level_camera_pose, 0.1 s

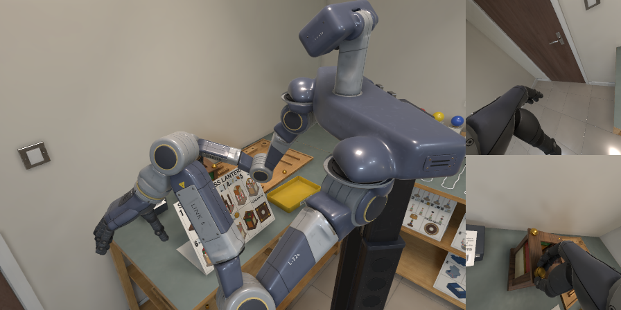R -217 751 1168, 0 100 0, -7 0 100, 18, tips 15 29 124, 24 62 125, 6 62 125, -10 43 56, -22 42 51. L -225 458 466, 0 100 0, 100 0 6, 96, tips 15 12 123, 21 -106 124, 4 -106 125, -13 -107 122, -28 -104 102. Base. Camera 963, -2 49 87, 100 4 0
R446688542500600500493500600018t500500500i500500500m500500500r500500500l500500500 L444615366500600500600500506096t500500500i500500500m500500500r500500500l500500500 B500500500

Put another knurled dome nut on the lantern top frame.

R446688542500600500529500596003t502510498i499494498m501496499r500499501 L444615367500600500600500506096
